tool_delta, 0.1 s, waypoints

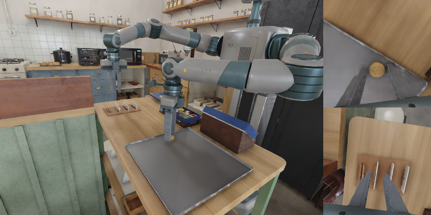R -248 232 856, 0 100 0, 86 0 52, 30. L 46 317 549, 0 100 0, 32 0 95, 51. Base. Camera 345, 2 35 94, 100 -5 0

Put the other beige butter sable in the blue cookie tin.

R500500500500500499500 L500500504500500498500 B500500500
